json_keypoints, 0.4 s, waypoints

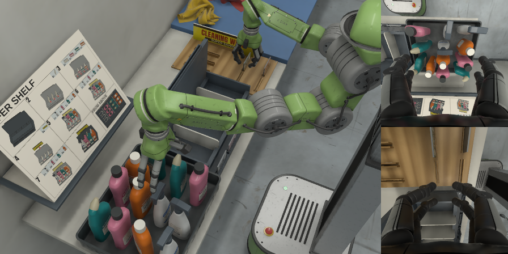R 460 -210 124, -1 1 -100, -100 0 1, 30, tips 18 -23 147, 18 23 147, -18 23 147, -18 -23 146. L 462 502 345, 0 0 -100, 0 100 0, 126, tips 18 74 147, 18 -74 147, -18 -74 147, -18 74 147. Base. Camera 125 1020 1311, 26 -55 -79, -90 -43 0
{"right": {"points": [460.8, -211.1, 243.9, 485.0, -209.8, 123.7, 435.4, -209.9, 124.0], "thumb": [18.5, -22.8, 146.5], "index": [18.4, 22.8, 146.6], "middle": [-18.4, 23.0, 146.5], "ring": [-18.4, -22.9, 146.5]}, "left": {"points": [461.8, 501.9, 465.1, 461.8, 574.6, 344.8, 461.7, 428.5, 345.3], "thumb": [18.4, 74.0, 146.6], "index": [18.4, -74.1, 146.5], "middle": [-18.4, -74.1, 146.5], "ring": [-18.4, 74.1, 146.5]}, "base": [0.0, 0.0, 0.000]}

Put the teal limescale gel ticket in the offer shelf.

{"right": {"points": [486.0, -307.5, 204.6, 510.5, -307.3, 84.6, 460.9, -307.6, 84.7], "thumb": [18.5, -22.2, 146.5], "index": [18.4, 22.4, 146.5], "middle": [-18.4, 23.1, 146.5], "ring": [-18.4, -23.0, 146.4]}, "left": {"points": [461.8, 501.7, 465.4, 461.8, 574.5, 345.3, 461.7, 428.4, 345.5]}, "base": [-0.1, 0.0, 0.000]}
